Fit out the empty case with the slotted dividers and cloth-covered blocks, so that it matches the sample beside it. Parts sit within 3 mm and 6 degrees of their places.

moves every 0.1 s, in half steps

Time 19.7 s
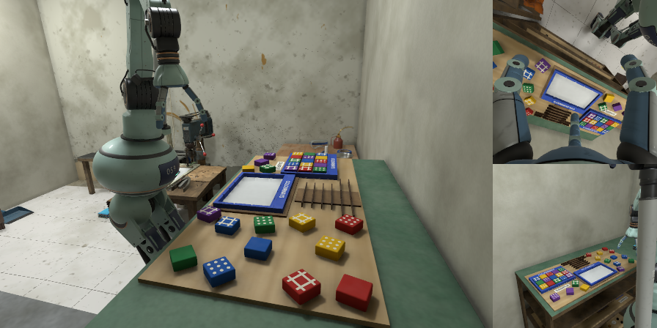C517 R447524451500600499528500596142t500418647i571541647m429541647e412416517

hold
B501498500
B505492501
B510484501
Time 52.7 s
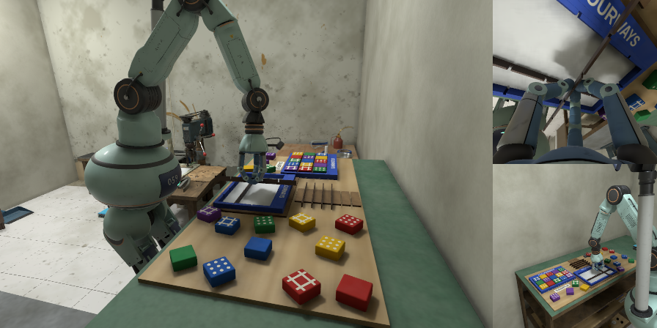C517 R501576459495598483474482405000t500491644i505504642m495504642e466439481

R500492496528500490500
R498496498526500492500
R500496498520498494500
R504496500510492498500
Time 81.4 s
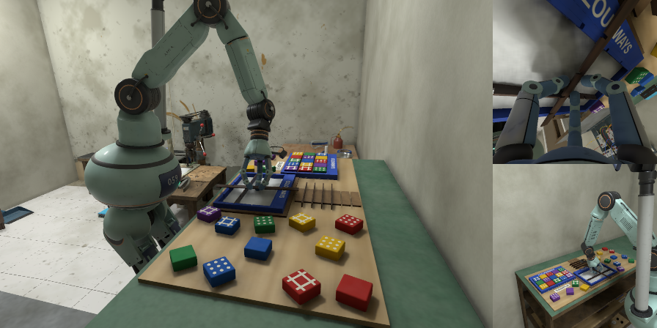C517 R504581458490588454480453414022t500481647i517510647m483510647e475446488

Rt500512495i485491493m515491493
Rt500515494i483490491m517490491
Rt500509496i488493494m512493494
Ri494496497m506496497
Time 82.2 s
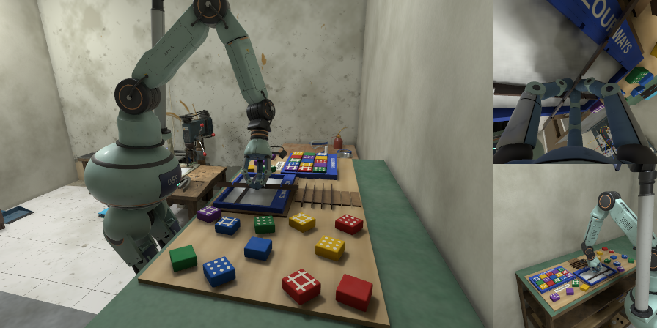C517 R504581458490588454481453414003t500488644i507504643m493504643e475446488

Rt500499500i502501501m498501501
Rt500499501i502501502m498501502
Rt500499501i503501502m497501502
R500500500t500499501i503501502m497501502
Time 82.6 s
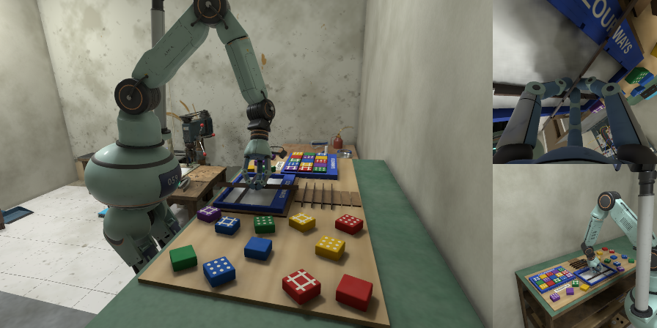C517 R504581458490588454481453414007t500487645i509506645m491506645e475446488

Rt500498501i503501501m497501501
R500498500t500505498i494496497m506496497
R500496502t500503501i498499501m502499501
R500494504t500503501
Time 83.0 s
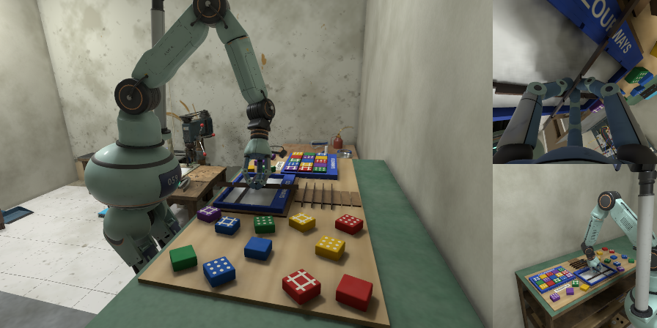C517 R504580458490588454481453414005t500488646i508505645m492505645e475446488

R502494504t500497501i499499502m496502502
R502496502i497498501
Ri496497500
Rt500503499i497498498m502498499
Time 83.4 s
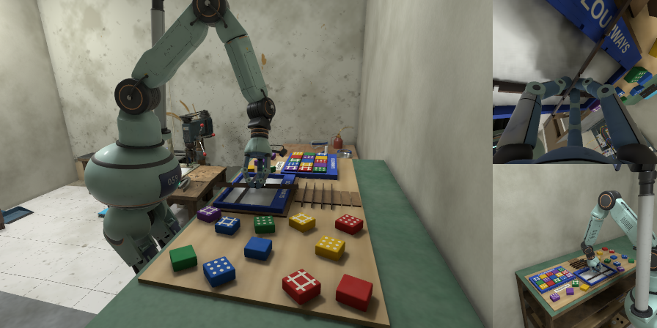C517 R504579459490588454481453414007t500485647i506504647m489507647e475445489

Rt500513494i487492490m515491491
Rt500522488i477486480m526485481
Rt500524484i473484474m529484475
Rt500523485i474484476m527485477
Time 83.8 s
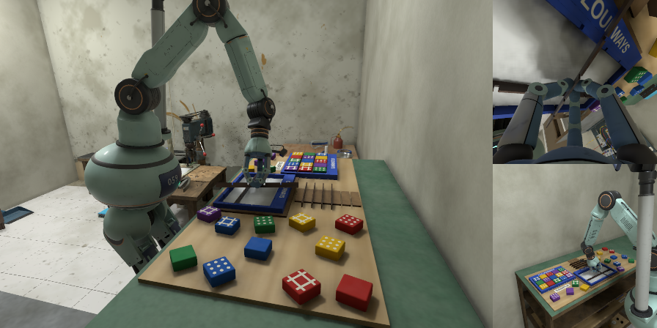C517 R504579459490588454481453414000t500490645i503503644m493504644e475445489

Rm527485477
hold
R500498500
R500494500
R500492500504500500500
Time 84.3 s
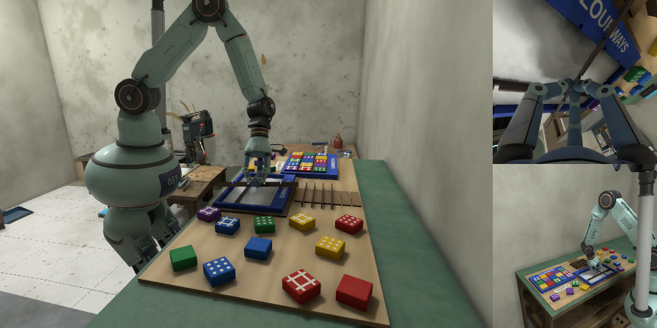C517 R504579459490588454480453414000t500490645i503503644m493503644e474445489

R500492500512500498500
R498494498520500496500
R498494498526500494500
R498494498528502492500
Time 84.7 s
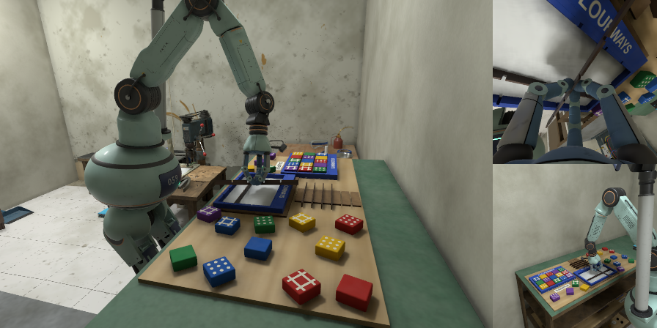C517 R504577459493595469479468408000t500490645i503503644m493503644e470441485

R498492496530502492500
R500492496530500492500
R500494496530500492500
R500494498528500494500
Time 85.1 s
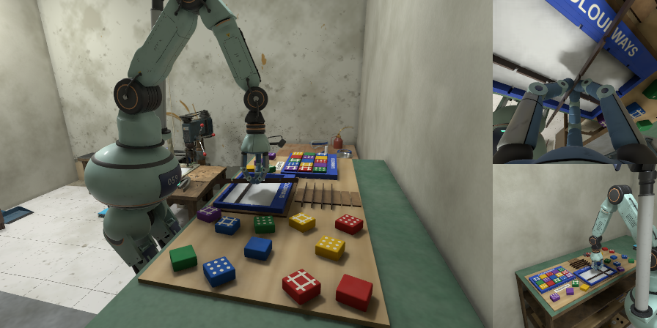C517 R504576459498600490477490403000t500490645i503503644m493503644e465438479

R500494498524500496500
R502496498516488496500
R506500500510470498500
R508500502506454500500
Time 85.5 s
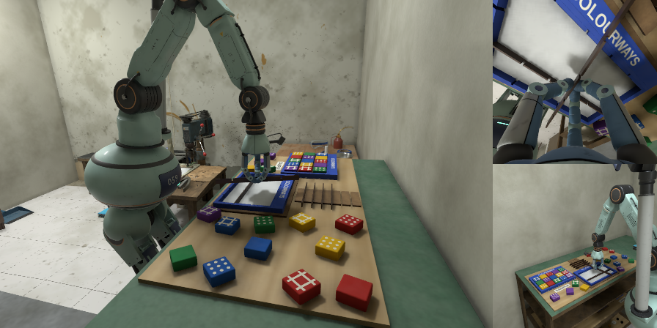C517 R505575459500600501492501400000t500490645i503503644m493503644e464438475

R508500500504446500500
R508500500504442500500
R510500500504440500500
R510500500504444500500
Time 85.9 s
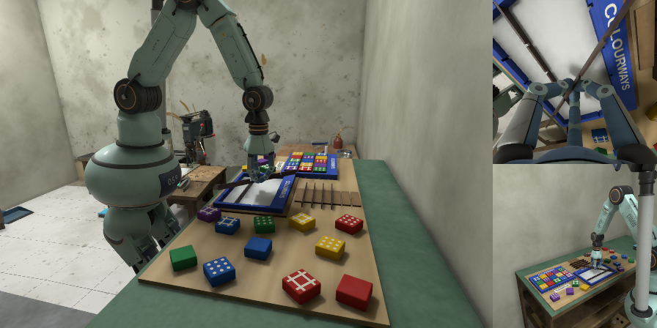C517 R507575459499600504535504406000t500490645i503503644m493503644e465439474

R508500500504452502500
R506502500504460502500
R504502500504466500500
R506502500502468500500
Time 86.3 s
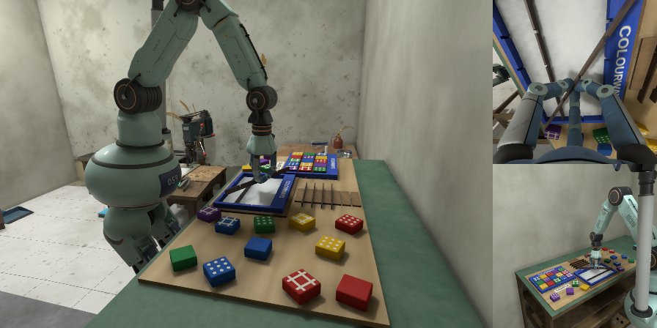C517 R508576459497600506561506421000t500490645i503503644m493503644e466440474

R504500500502470502500
R504502500502474502500
R504502500500476500500
R504502500500476500500
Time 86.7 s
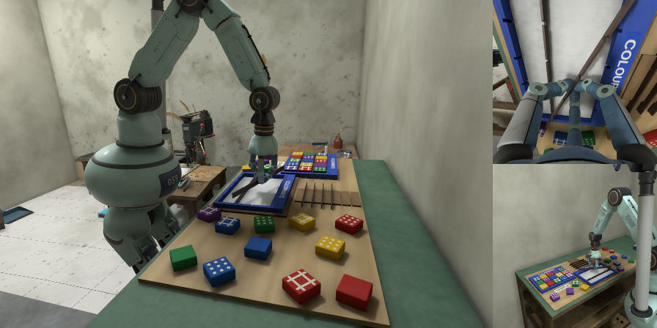C517 R509576459495600505574507433000t500490645i503503644m493503644e467441474

R502502500502478502500
R502502500502478502500
R502502500500478502500
R502502500500478502500
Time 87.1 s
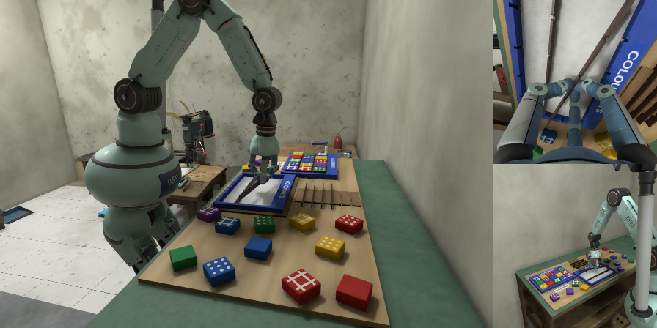C517 R509576459492600505585509449000t500490645i503503644m493503644e468442474

R502504500502478500500
R502504500502476500500
R502504500500476502500
R500506500500478502500
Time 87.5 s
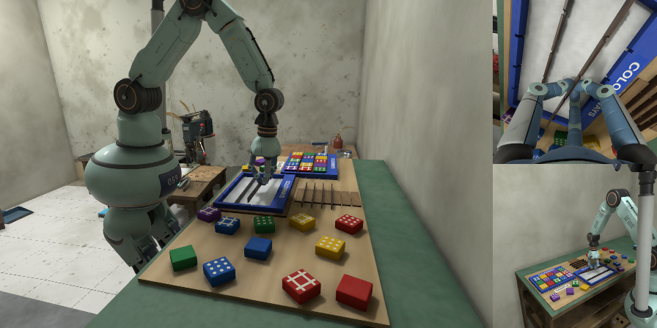C517 R510577459491599504593510465000t500490645i503503644m493503644e469443474

R500512500500482502500
R500514500500488500500
R500510500
hold
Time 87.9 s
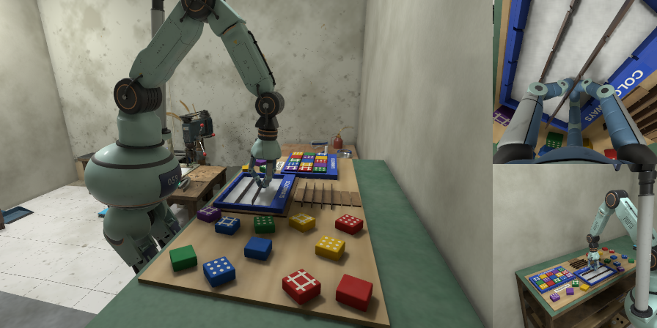C517 R510580459490599503595510472000t500490645i503503644m493503644e471445473

hold
hold
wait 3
R502496504496502496500
R502490508492506494500
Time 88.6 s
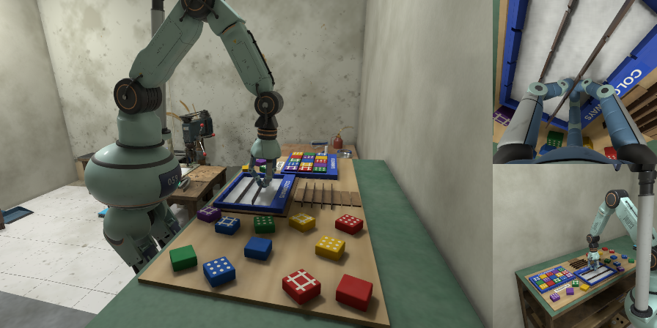C517 R510579459492600501595508470000t500490645i503503644m493503644e470444474

hold
R500500502498502498500
hold
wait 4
R502502500
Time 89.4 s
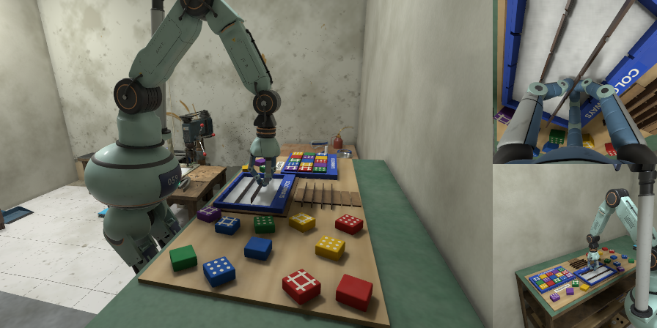C517 R510579460494600500595506468000t500490645i503503644m493503644e469443475

R502504500502500500500
R502504500
R500504500502498500500
R498504500
